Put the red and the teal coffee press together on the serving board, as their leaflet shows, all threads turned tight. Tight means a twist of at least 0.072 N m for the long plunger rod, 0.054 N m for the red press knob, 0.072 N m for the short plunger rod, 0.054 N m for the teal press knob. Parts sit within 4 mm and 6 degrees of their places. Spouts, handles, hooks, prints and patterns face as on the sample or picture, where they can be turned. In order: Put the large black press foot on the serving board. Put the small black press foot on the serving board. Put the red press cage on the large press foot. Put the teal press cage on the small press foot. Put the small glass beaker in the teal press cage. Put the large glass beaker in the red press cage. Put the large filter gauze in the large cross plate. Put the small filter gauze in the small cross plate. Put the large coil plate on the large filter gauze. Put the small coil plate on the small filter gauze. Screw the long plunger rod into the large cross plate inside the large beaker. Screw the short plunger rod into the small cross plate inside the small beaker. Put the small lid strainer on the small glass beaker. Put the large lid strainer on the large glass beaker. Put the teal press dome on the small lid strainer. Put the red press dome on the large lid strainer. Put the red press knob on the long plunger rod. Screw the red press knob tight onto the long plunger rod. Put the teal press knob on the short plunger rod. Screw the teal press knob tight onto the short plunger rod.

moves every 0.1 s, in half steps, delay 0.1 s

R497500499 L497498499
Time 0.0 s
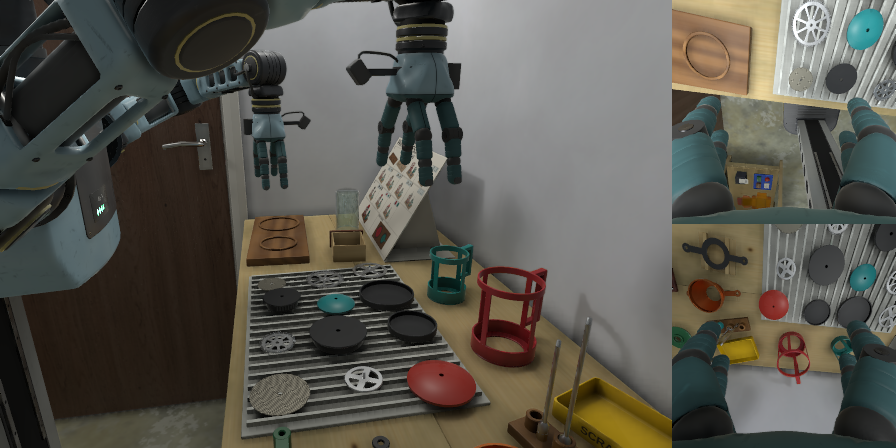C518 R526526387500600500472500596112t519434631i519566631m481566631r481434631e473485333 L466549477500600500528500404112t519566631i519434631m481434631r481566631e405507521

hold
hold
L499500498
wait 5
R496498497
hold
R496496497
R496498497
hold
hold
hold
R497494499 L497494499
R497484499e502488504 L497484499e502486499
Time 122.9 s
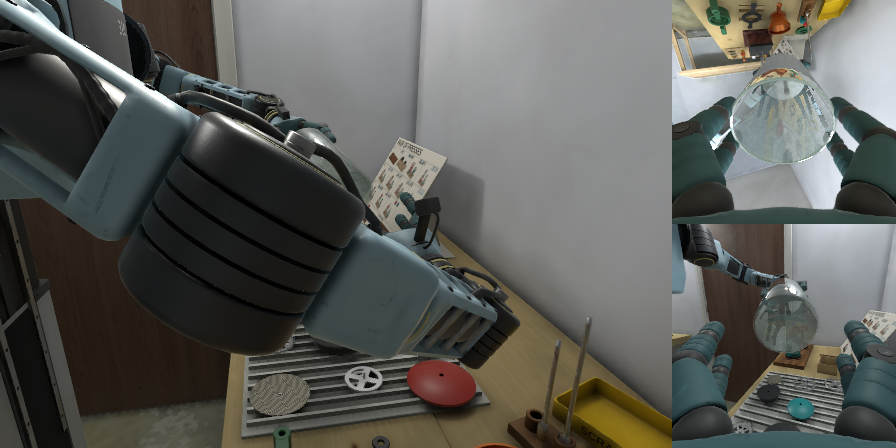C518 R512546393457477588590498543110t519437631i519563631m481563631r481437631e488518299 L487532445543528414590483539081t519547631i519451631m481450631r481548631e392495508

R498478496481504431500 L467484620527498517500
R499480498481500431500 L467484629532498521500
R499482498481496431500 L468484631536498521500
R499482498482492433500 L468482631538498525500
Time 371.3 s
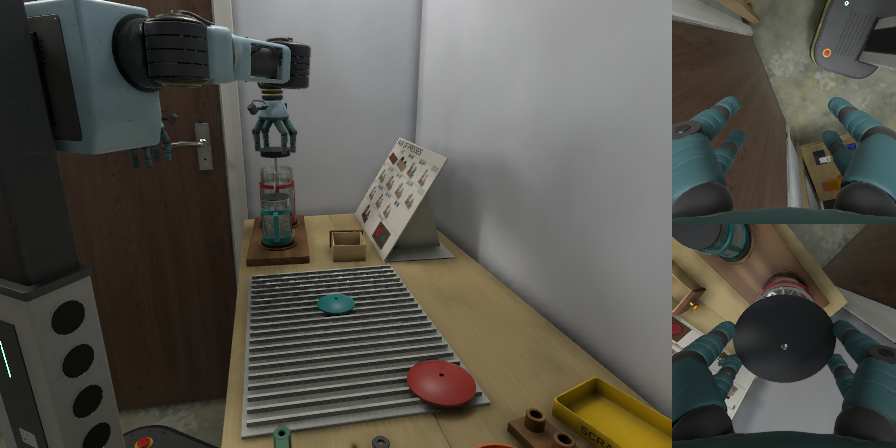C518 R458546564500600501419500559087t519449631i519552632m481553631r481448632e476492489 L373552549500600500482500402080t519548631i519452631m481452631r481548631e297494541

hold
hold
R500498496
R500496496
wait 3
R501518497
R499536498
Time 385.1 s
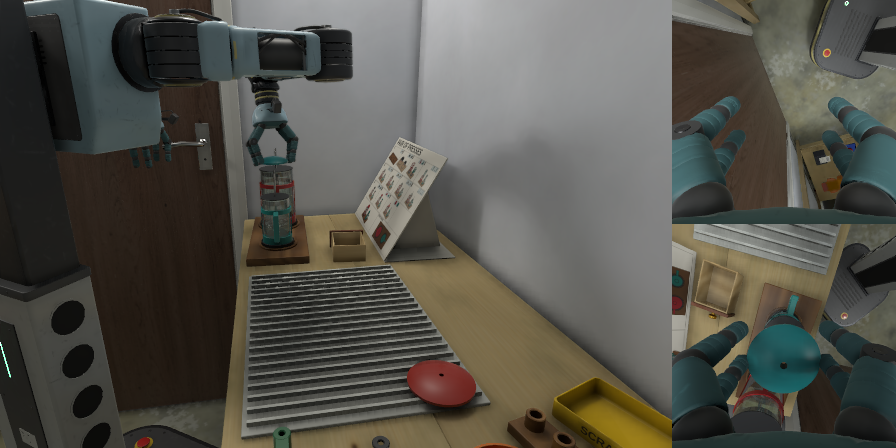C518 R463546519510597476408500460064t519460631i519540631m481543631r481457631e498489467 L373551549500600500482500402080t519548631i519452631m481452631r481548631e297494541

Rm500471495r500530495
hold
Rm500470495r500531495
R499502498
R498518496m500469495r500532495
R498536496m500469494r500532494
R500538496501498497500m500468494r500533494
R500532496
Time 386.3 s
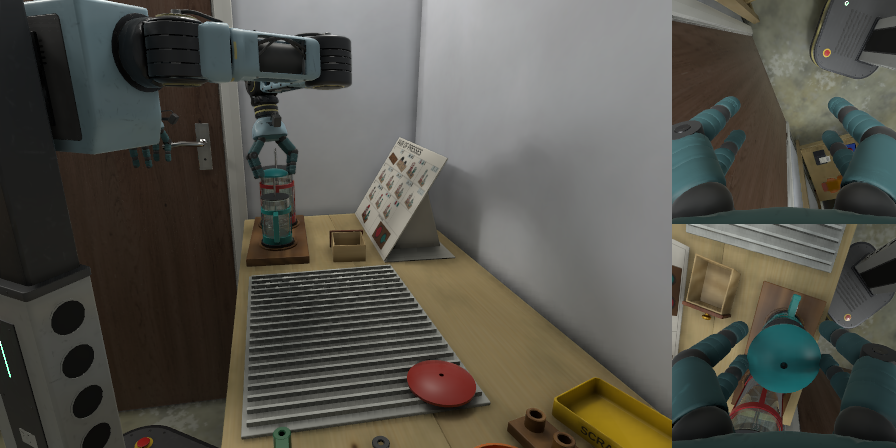C518 R463555518512596476409501459064t519460631i519540631m481543631r481457631e497492467 L373551549500600500482500402080t519548631i519452631m481452631r481548631e297494541

hold
Rm500465493r500536492
hold
Rm500464492r500537492
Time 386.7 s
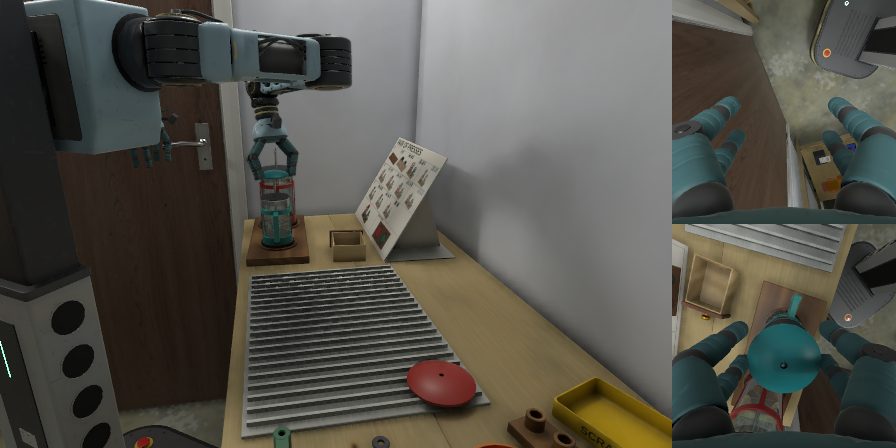C518 R463555518512597477409501459064t519460631i519540631m481543631r481457631e497493467 L373551549500600500482500402080t519548631i519452631m481452631r481548631e297494541

R499510498500502500500
R499528498
R499546498501502502500m500463492r500538491
R501556497m500463491
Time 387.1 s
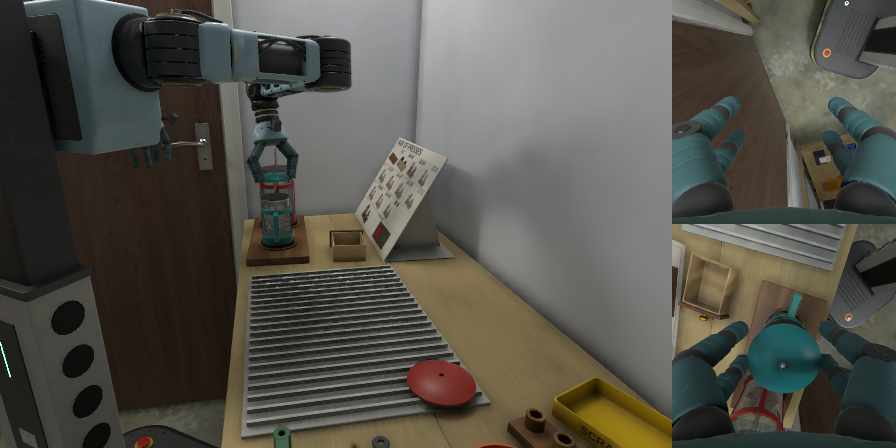C518 R463558518511596476409501460064t519460631i519540631m481543631r481457631e497493467 L373551549500600500482500402080t519548631i519452631m481452631r481548631e297494541

R501554497m500462491r500539491
R501544497500500500500
R499530498
Rm500461491r500540490
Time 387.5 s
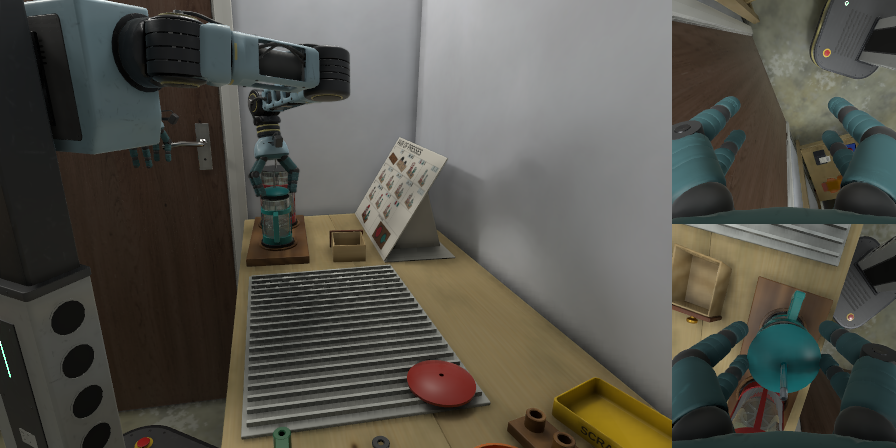C518 R463567518511597476408500460064t519460631i519540631m481543631r481457631e497497468 L373551549500600500482500402080t519548631i519452631m481452631r481548631e297494541

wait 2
Rm500461490r500541490
Rm500460490
Rt500493500i500507500m500466494r500535494
Rt500486500i500514500m500473498r500528498
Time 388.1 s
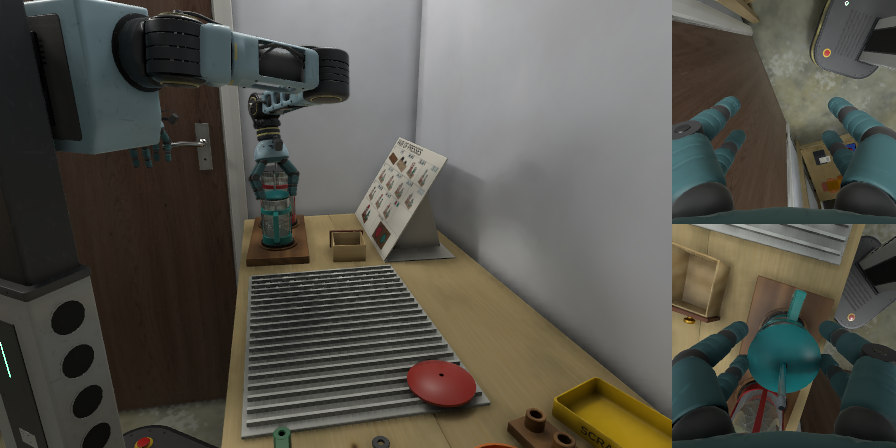C518 R463568518511597476408500460064t519459631i519540631m481543631r481457631e496498468 L373551549500600500482500402080t519548631i519452631m481452631r481548631e297494541

Rm500475499r500526499
Rm500477500r500524500
Rm500479500r500522500
Rm500481500r500520500
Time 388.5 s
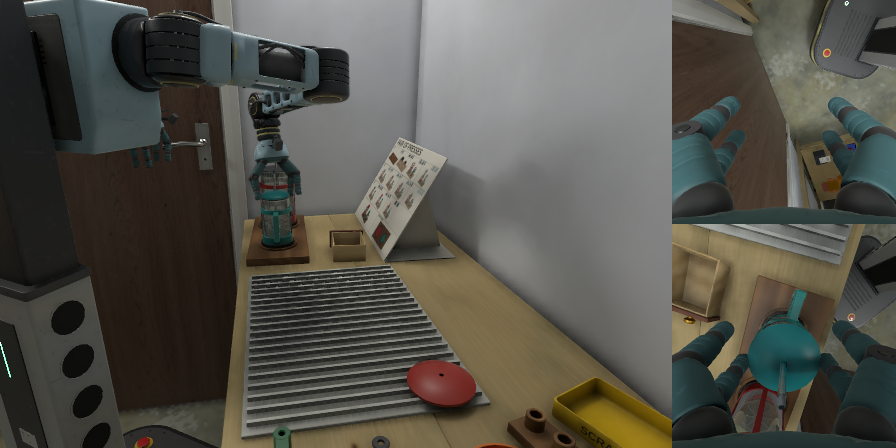C518 R463568518511597476408500460090t519446631i519553632m481543633r481457633e496498468 L373551549500600500482500402080t519548631i519452631m481452631r481548631e297494541

Rm500483500r500518500
Rm500485500r500516500
Rm500487500r500514500
Rm500490500r500512500
Rm500492500r500510499
Rm500494500r500507499
Rm500495500r500505499
Rm500497500r500503500
Rm500499500r500502500
Rm500501499r500500499
Rm500502499r500498499
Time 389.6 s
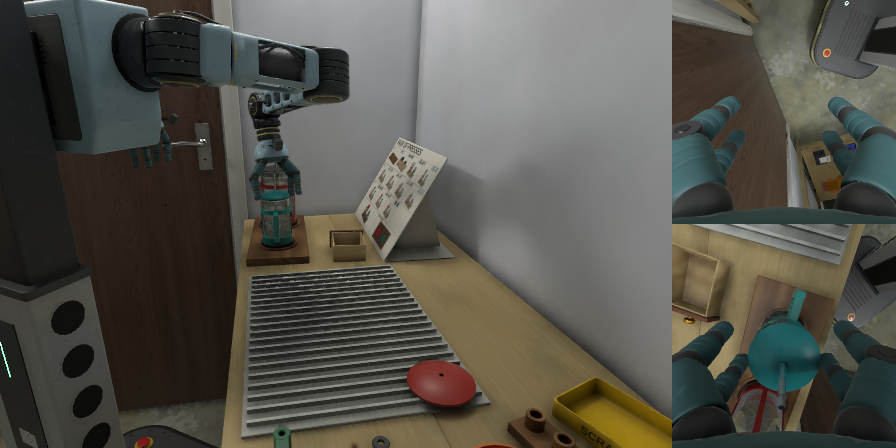C518 R463568518511597476408500460091t519446631i519553631m481546632r481455632e496498468 L373551549500600500482500402080t519548631i519452631m481452631r481548631e297494541

Rm500504499r500496499
Rm500505499r500494500
Rm500507499r500493500
Rr500494500
hold
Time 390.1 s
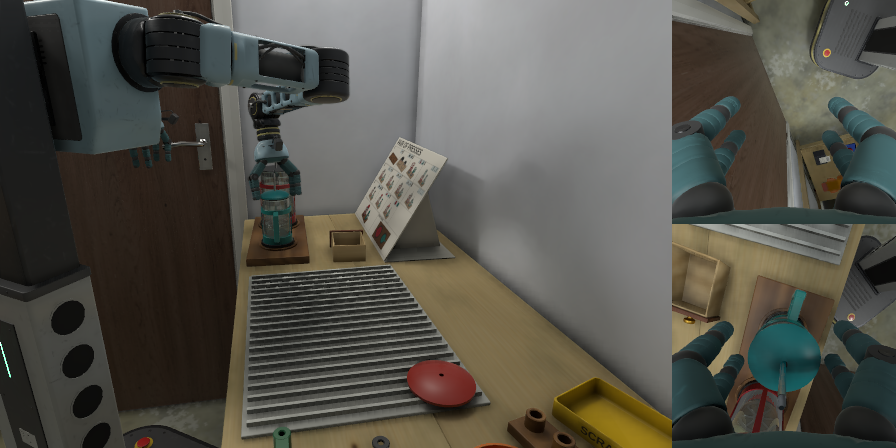C518 R463568518511597476408500460091t519446631i519553631m481551631r481449632e496498468 L373551549500600500482500402080t519548631i519452631m481452631r481548631e297494541

hold
R503472489t500494500i500507500m500507500r500493500
R512448475500502500500t500491500i500509500m500509500r500491500
R531452443500504500500t500493500m500508500
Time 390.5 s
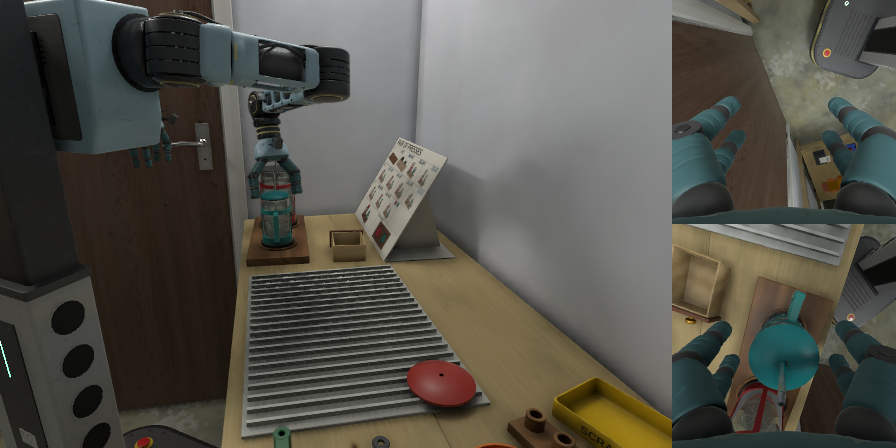C518 R463566518511597476408500460098t519442631i519557632m481557631r481443632e497498468 L373552549500600500482500402080t519548631i519452631m481452631r481548631e297494541

R548478411500506500500
R560504388500508500500
R564520379500510500500
R566526378498510501500
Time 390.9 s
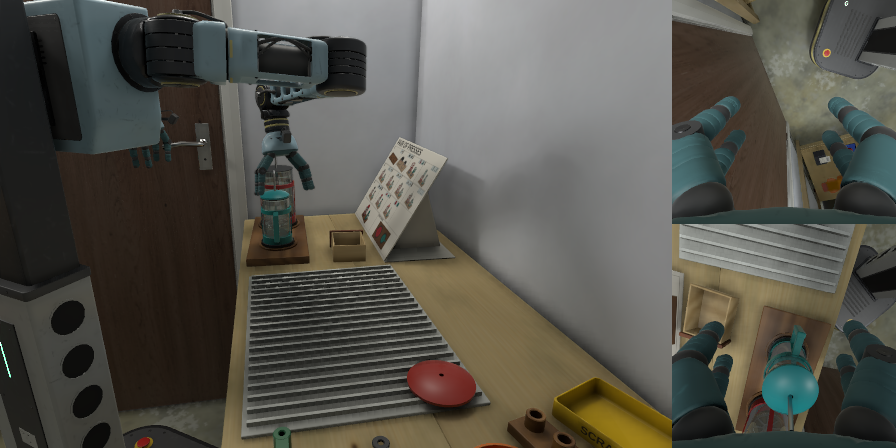C518 R471562503510597477407501463109t519437631i519562631m481563631r481438632e504495454 L373551549500600500482500402080t519548631i519452631m481452631r481548631e297494541

R564530379498510501500
R564530377498512501500
R564530377500512500500
R564530377499512498500
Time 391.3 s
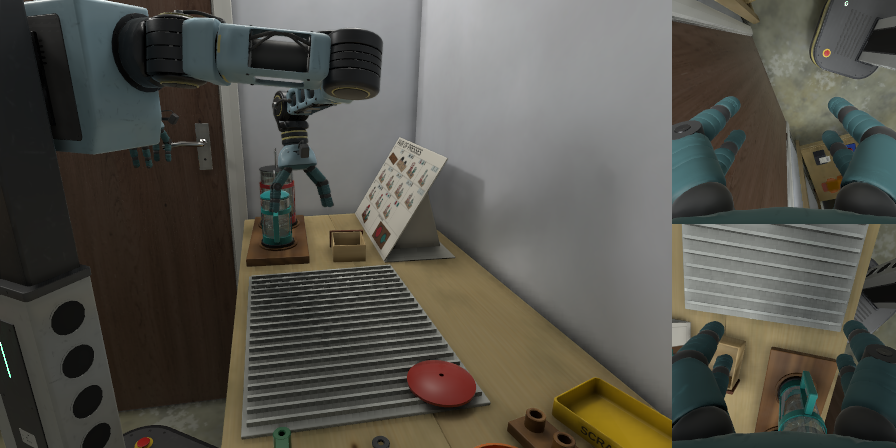C518 R483568482508597477405500470109t519437631i519563631m481563631r481438632e508495430 L373551549500600500482500402080t519548631i519452631m481452631r481548631e297494541

R563530380499512498500
R563530380497512499500
R563528380498512501500
R563528380500514500500e449480396
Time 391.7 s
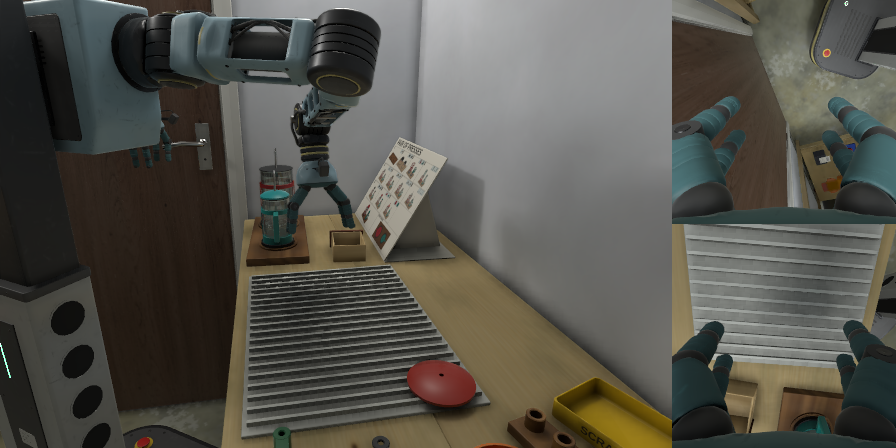C518 R494573462506597476403500477109t519437631i519563631m481563631r481438632e503492407 L373551549500600500482500402080t519548631i519452631m481452631r481548631e297494541

R563528380499514498500e445482407
R563528380499514498500e444484417
R563528380499512498500
R563530380499512498500
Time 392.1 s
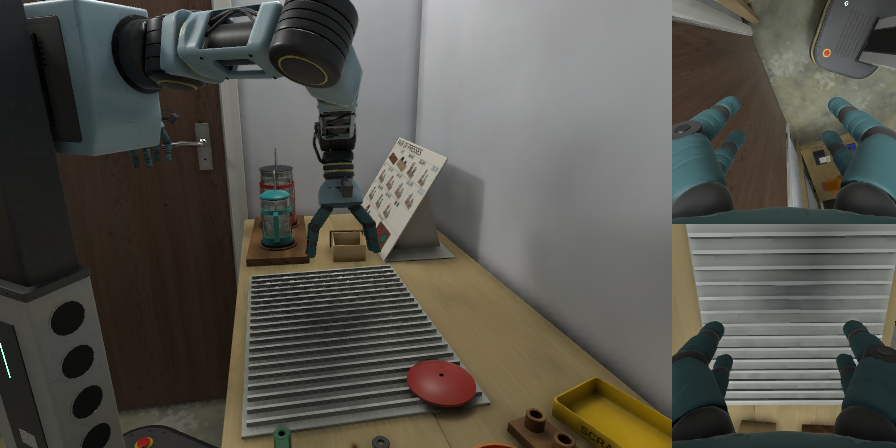C518 R505578441504597476401500485109t519437631i519563631m481563631r481438632e494488390 L373551549500600500482500402080t519548631i519452631m481452631r481548631e297494541

R563530380499512498500
R563528380497512499500e462486464
R564528382499512498500e470494473
R564528382499512498500e474498477
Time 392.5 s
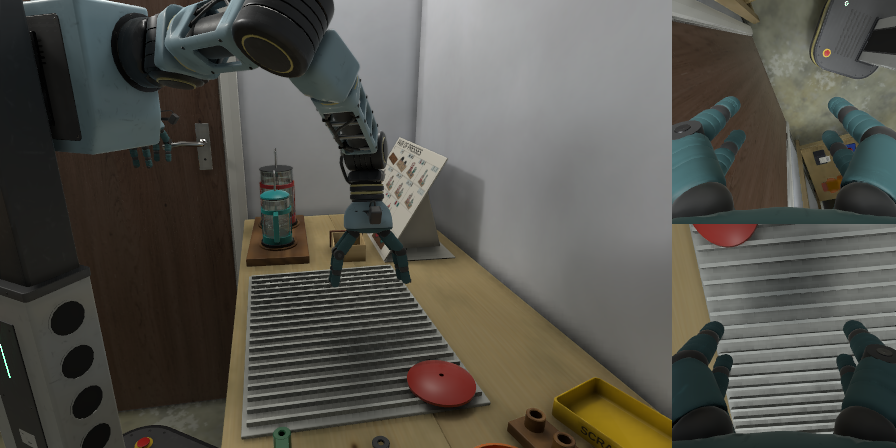C518 R516584420501597475400499492109t519437631i519563631m481563631r481438632e486485381 L373551549500600500482500402080t519548631i519452631m481452631r481548631e297494541

R563528380499512498500
R563526380499510498500
R562528383499510498500
R561526385499510498500e506516503
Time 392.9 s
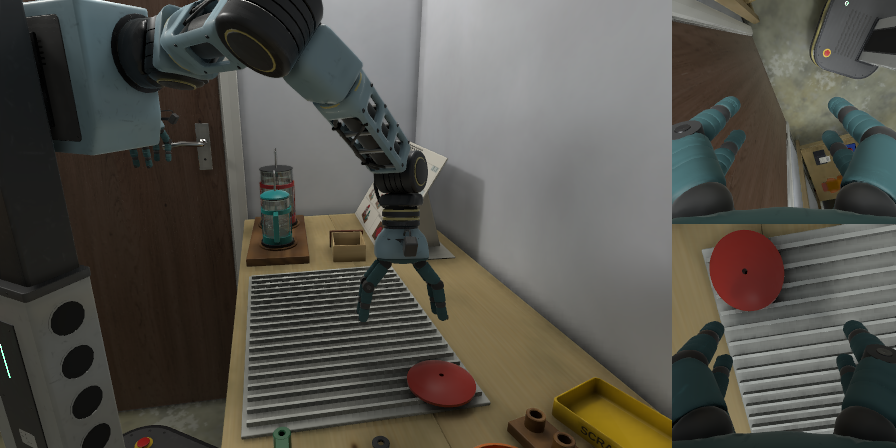C518 R528589399500597475400499499109t519437631i519563631m481563631r481438632e483485378 L373551549500600500482500402080t519548631i519452631m481452631r481548631e297494541

R559526391499508498500e511522508
R552522406499506498500e514526509
R540516426499504498500
R524508455
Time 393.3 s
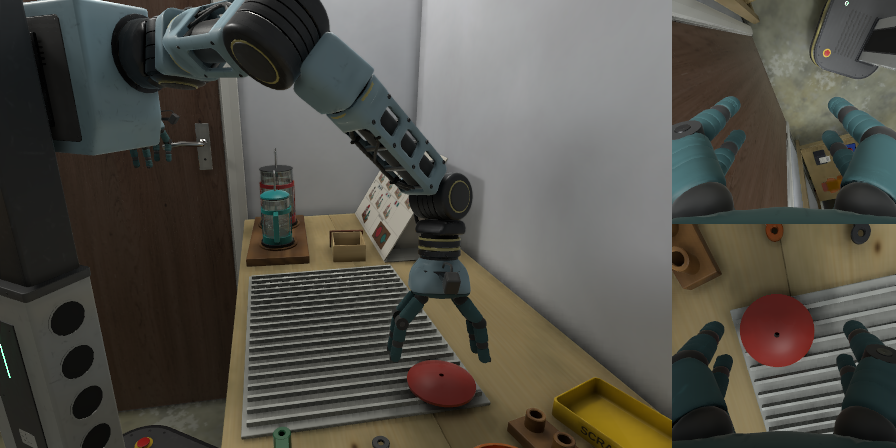C518 R538594381498597475400499504109t519437631i519563631m481563631r481438632e484488379 L374551549500600500482500402080t519548631i519452631m481452631r481548631e297494541

hold
R502500495
hold
hold
hold
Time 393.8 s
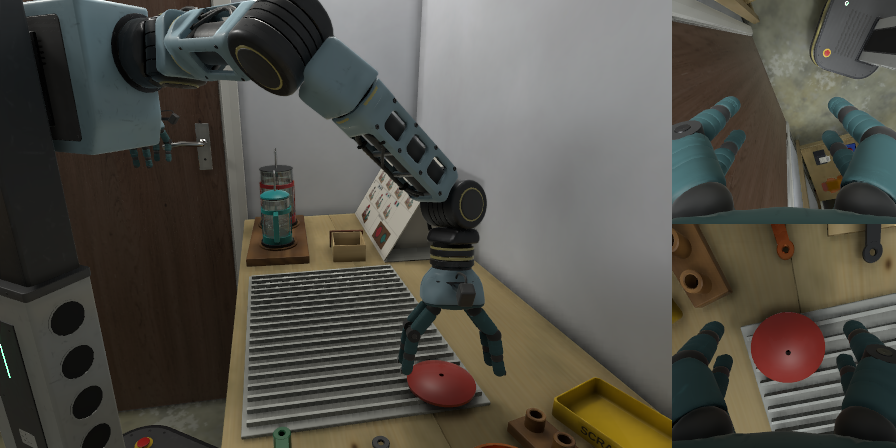C518 R540595377499597475400500504109t519437631i519563631m481563631r481438632e485490380 L373551549500600500482500402080t519548631i519452631m481452631r481548631e298494541

hold
hold
R496498502
hold
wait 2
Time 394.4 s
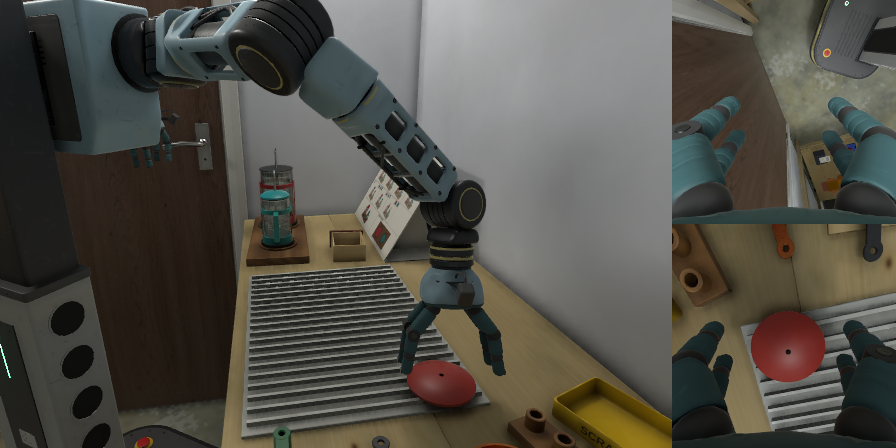C518 R540595377499597474400500504109t519437631i519563631m481563631r481438632e485490380 L374551549500600500482500402080t519548631i519452631m481452631r481548631e298494541

R497502499500480500500
R497508499500460500500
R497510499500450500500
R500512500499454498500
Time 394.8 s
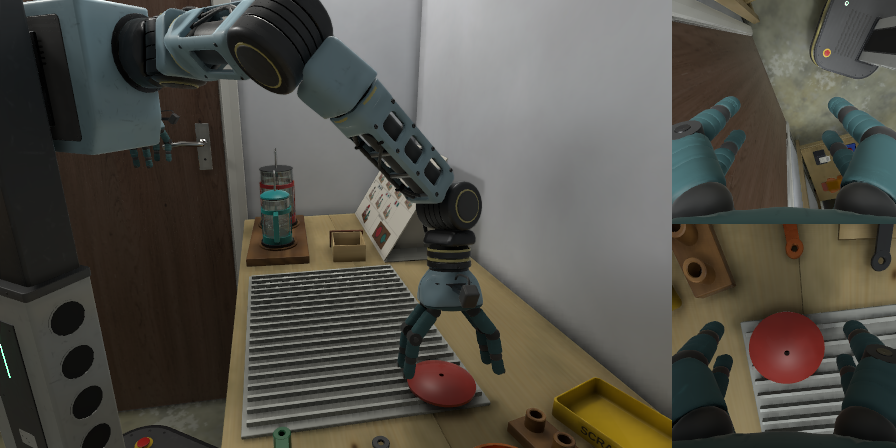C518 R540596377502597474400500490109t519437631i519563631m481563631r481438632e485489380 L374551549500600500482500402080t519548631i519452631m481452631r481548631e298494541

R500512500499462498500
R500512500499470498500e498502496
R499512498500478500500e498504496
R497512499500486500500e501506502
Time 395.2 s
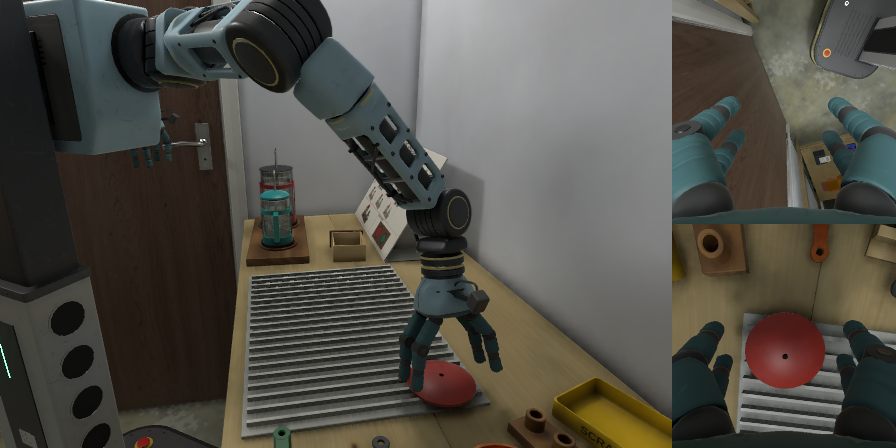C518 R540598378508596475405500468109t519437631i519563631m481563631r481438632e485489380 L374551549500600500482500402080t519548631i519452631m481452631r481548631e298494541

R497518499500492500500e506510506 Le500500500
R497524499
R498528501
R497526499
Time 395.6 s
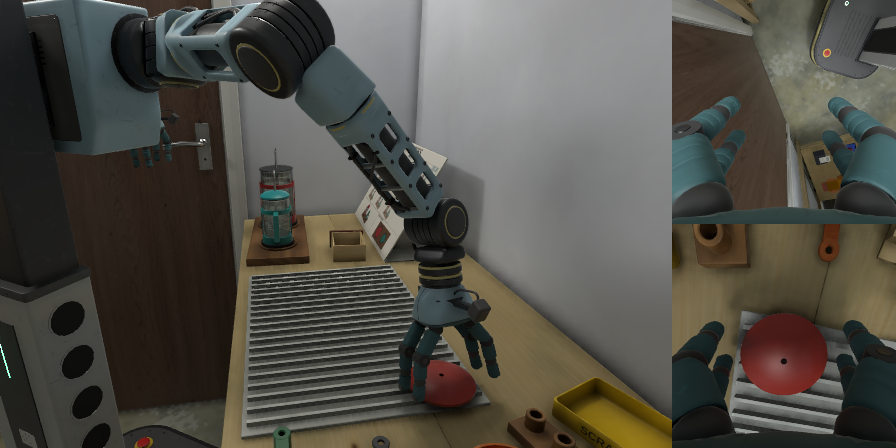C518 R540602378509597476407500463109t519437631i519563631m481563631r481438632e485491380 L373551549500600500482500402080t519548631i519452631m481452631r481548631e298494541

R499518498
R499508498
hold
hold
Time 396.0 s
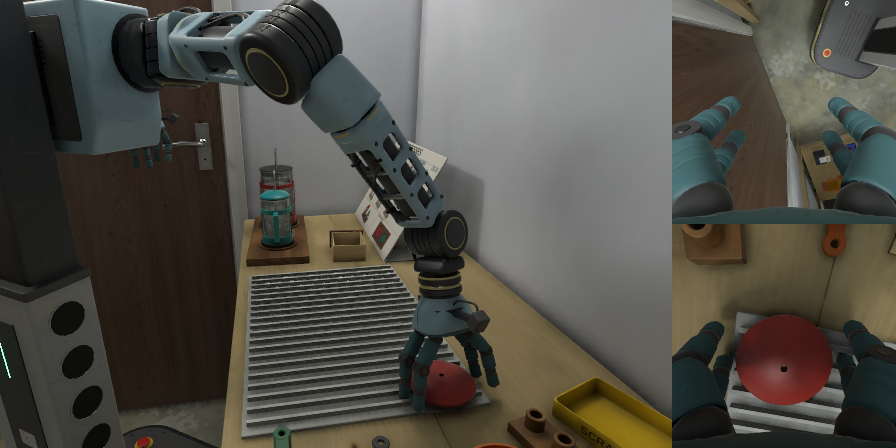C518 R541605377509596475407500464109t519437631i519563631m481563631r481438632e487492382 L374551549500600500482500402080t519548631i519452631m481452631r481548631e298494541

Rt500506500i500495500m500494500r500505500
Rt500505501i500498501m500498501r500502501
Rt500506501i500490502m500490502r500509502
Rt500504499i500497499m500496499r500503499
Rm500498499r500506499
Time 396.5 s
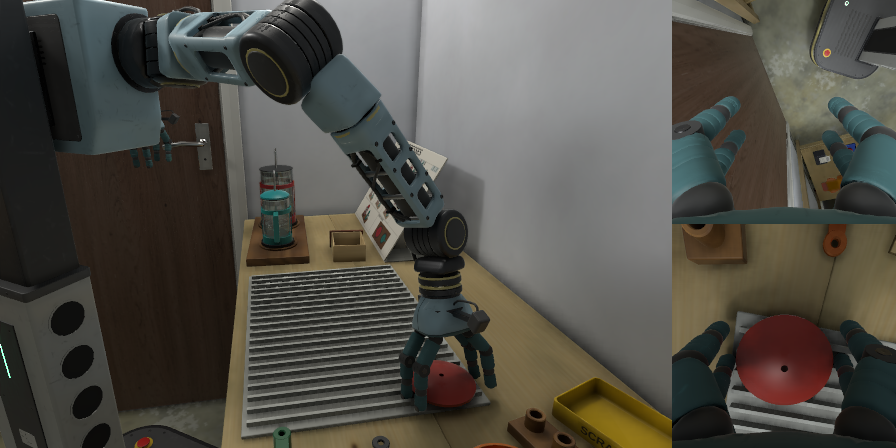C518 R541605377509596476407500464100t519443632i519558632m481559632r481442633e488492383 L374551549500600500482500402080t519548631i519452631m481452631r481548631e298494541

Rt500503499i500499498m500504499r500495498
Ri500497499
Rt500505501i500493501m500491501r500507501
Rt500511501i500484502m500479502r500520502
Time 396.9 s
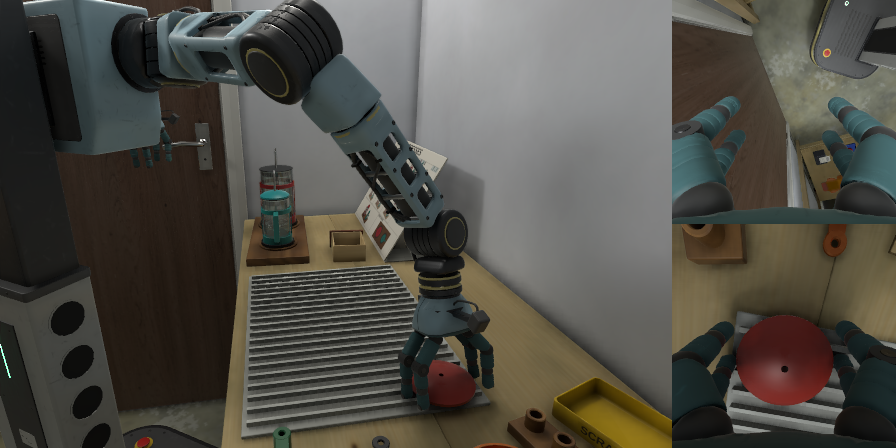C518 R541605377509596476407500464091t519447631i519555631m481560631r481441631e488492383 L374551549500600500482500402080t519548631i519452631m481452631r481548631e298494541

R497498499t500499500i500499500m500496500r500504500
Rt500501500i500497500m500496501r500505501
Rt500495500i500506499m500496500r500505500
Rt500497500m500495500r500506500
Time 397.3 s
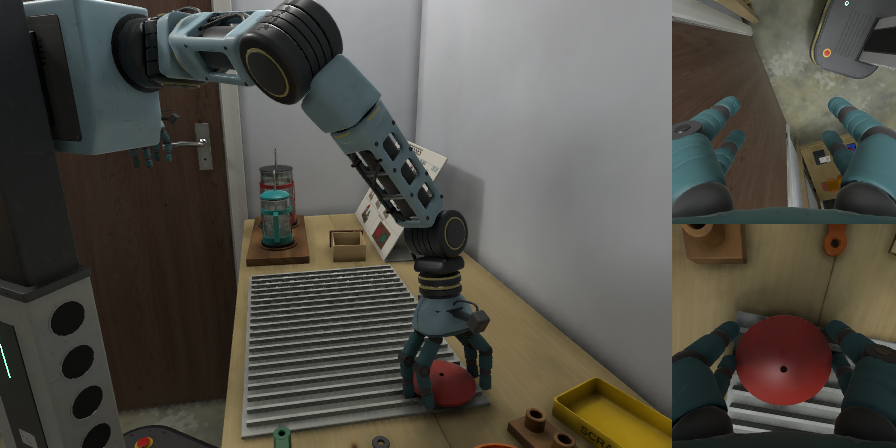C518 R541605377509596476407500464080t519451632i519547632m481556631r481444631e488492383 L374551549500600500482500402080t519548631i519452631m481452631r481548631e298494541

Rm500494500r500506500
Rm500493500r500507500
Rm500492500r500508500
Ri500501500
R494484506m500491501r500509501
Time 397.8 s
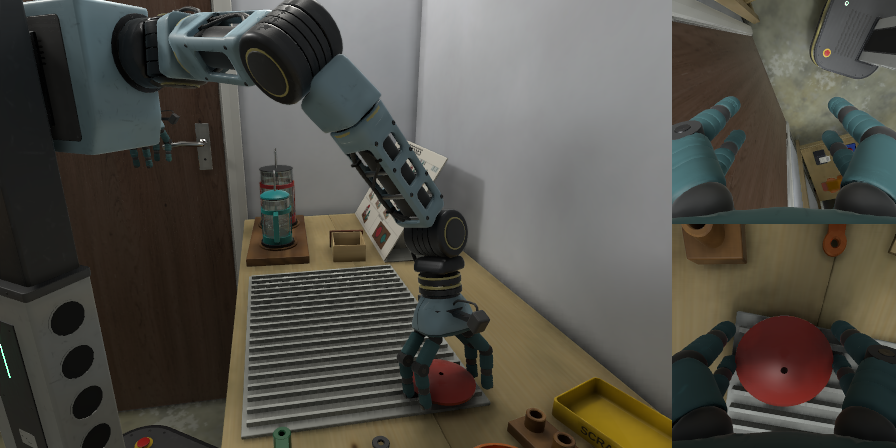C518 R541605377509596475407500464087t519448632i519551631m481556630r481444630e488492383 L374551549500600500482500402080t519548631i519452631m481452631r481548631e298494541

R490458515500498500500m500490502
R479438536500492500500r500510502
R467432565501488502500m500489502r500511502e467460472
R456436592503484501500m500488502e469466476
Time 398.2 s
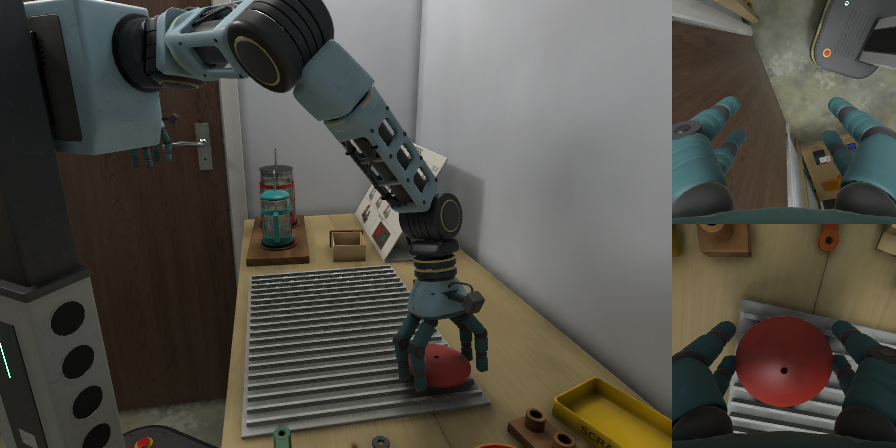C518 R539598381510597476408500461087t519448632i519552631m481556630r481445630e485489380 L374551549500600500482500402080t519548631i519452631m481452631r481548631e298494541

R451444608503482501500r500512502e478474485
R449450612501480502500m500487502r500513502e486480491
R448452614502480504500m500486502e494486497
R446452615502478504500r500514502e501488502
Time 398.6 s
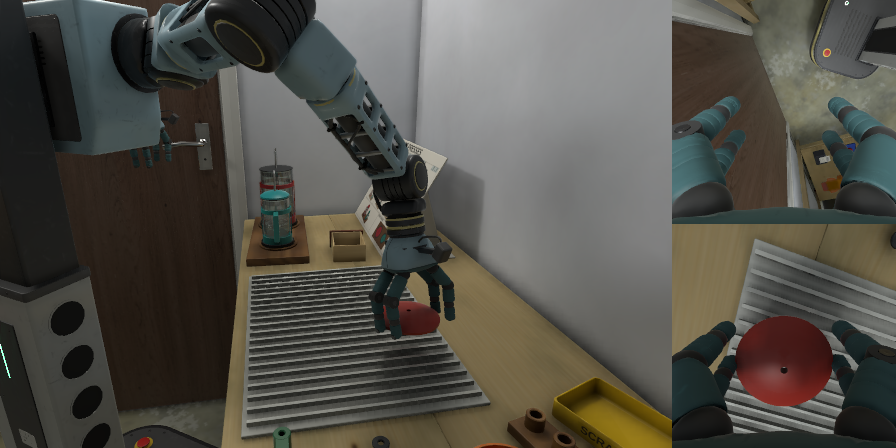C518 R531588400512597478413500451087t519448632i519552631m481555630r481445630e481483377 L373551549500600500482500402080t519548631i519452631m481452631r481548631e298494541

R443452614504478503500m500485502e505494504
R443454614504476503500m500485502r500515503e512500509
R445454613504476503500m500484502r500516503e520504516
R446454615504474503500m500483502r500517502e525512521
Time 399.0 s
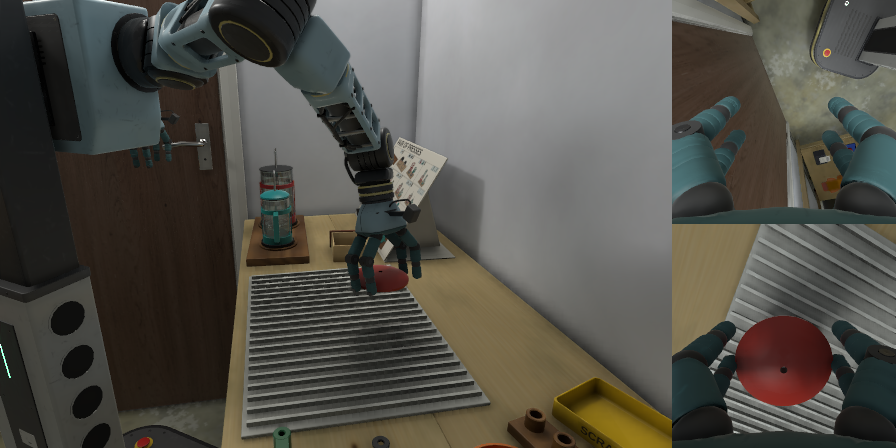C518 R521580420514597481420499440087t519448632i519552631m481555630r481445631e481482377 L373551549500600500482500402080t519548631i519452631m481452631r481548631e298494541

R446454615504474503500
R445454613502474504500m500482502r500518502
R445454613502472504500
R445454613503472501500m500481502r500519502
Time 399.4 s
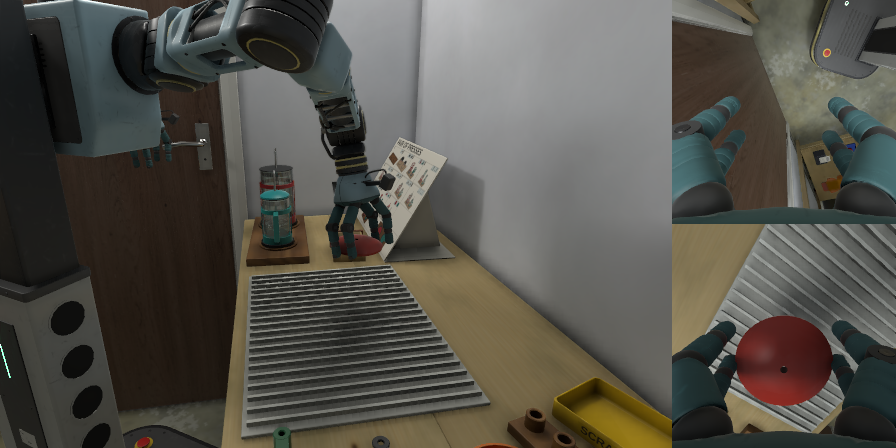C518 R513572440515598484430499428087t519448632i519552631m481555631r481445631e486484382 L373551549500600500482500402080t519548631i519452631m481452631r481548631e298494541

R445454613503472501500r500520501
R445454613503472501500m500480502
R445454613501472502500r500521501
R447454613501470502500m500479502
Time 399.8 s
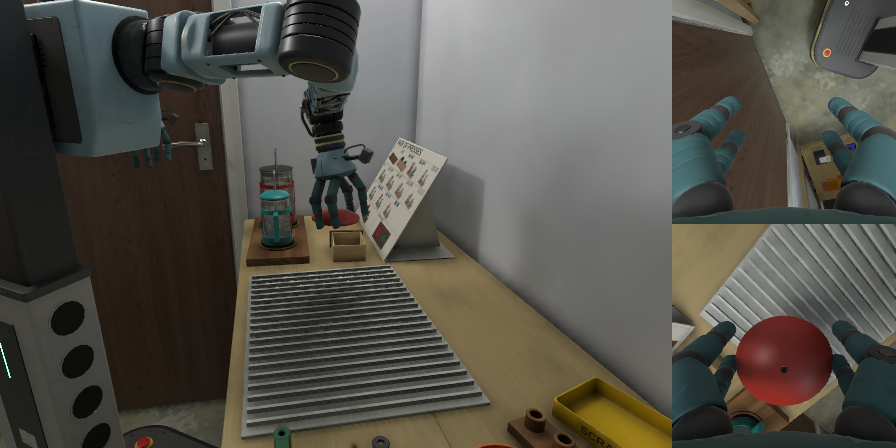C518 R503565460517598488444499417087t519448632i519552631m481555631r481445631e495488392 L373551549500600500482500402080t519548631i519452631m481452631r481548631e297494541

R447454613503470501500m500478501r500521500
R447454613502470499500m500477501e544514611
R444454612502472499500r500522501e536508622
R445454613502472499500m500476501r500522501e526504625
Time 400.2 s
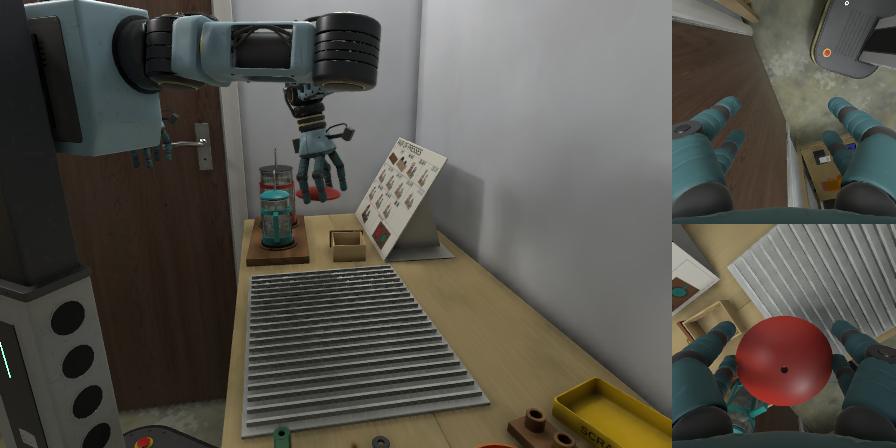C518 R495557480519598491459500409087t519448632i519552631m481555631r481445630e504492410 L373551549500600500482500402080t519548631i519452631m481452631r481548631e297494541

R447454613502472499500r500523501e515502626
R447454613502472499500m500475501e504496630
R447456613502474499500r500524501
R445458613501474497500m500474501
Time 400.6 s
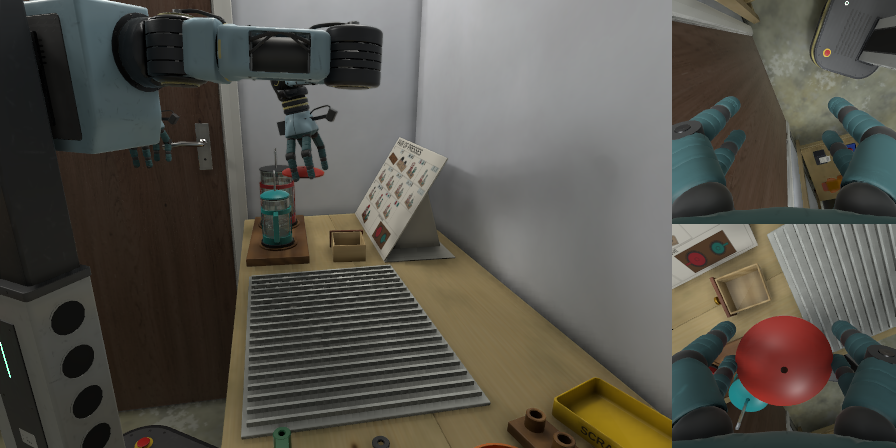C518 R485549500521598495475500403087t519448632i519552631m481555631r481445630e508492432 L373551549500600500482500402080t519548631i519452631m481452631r481548631e297494541

R445460613501474497500r500525501
R443462614503474496500m500473501
R444466616504474498500m500472500r500526501
R444470616504476498500
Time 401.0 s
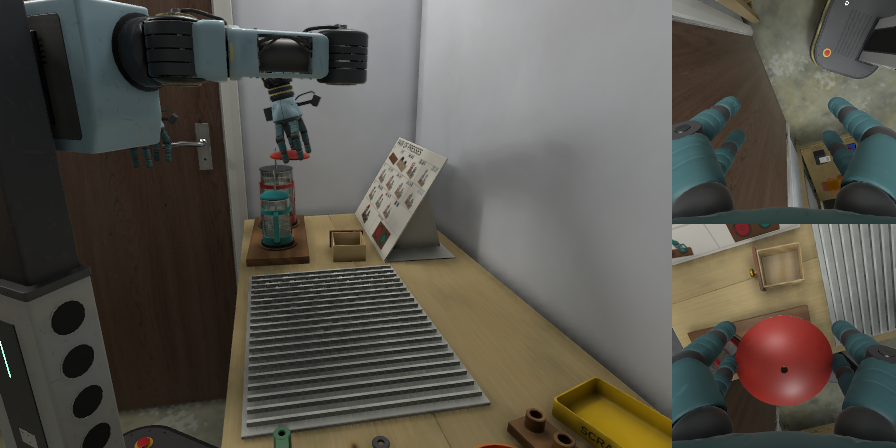C518 R476542521523597498490500400087t519448632i519552631m481555631r481445630e504491454 L373552549500600500482500402080t519548631i519452631m481452631r481548631e297493541

R446474615502478499500m500471500r500527501
R447476617501478497500
R445478618501480497500m500471500r500528501
R447480617503480496500m500470500r500529501
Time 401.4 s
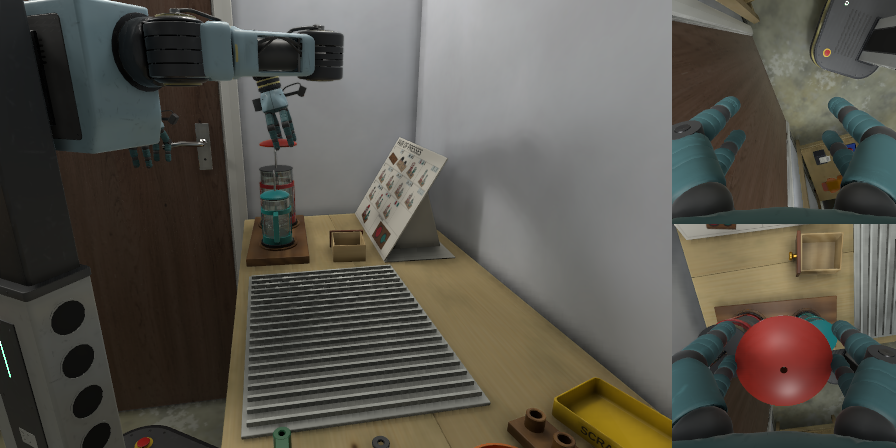C518 R467538542524597500504499400087t519448632i519552631m481554631r481445630e494489473 L373551549500600500482500402080t519548631i519452631m481452631r481548631e297493541

R449484612503482496500m500470499
R458496595504486498500r500530500
R469514569504490498500m500469499
R483522541r500531500
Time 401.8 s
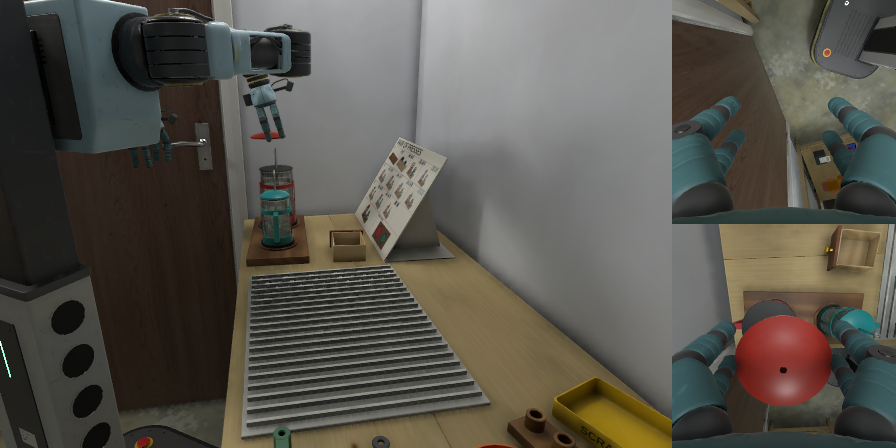C518 R458536561525597502514498401087t519448632i519552631m481554631r481445630e477486488 L373552549500600500482500402080t519548631i519452631m481452631r481548631e297493541

Rm500469499r500532500
Rm500468499
R504502498r500533500
Rr500534500
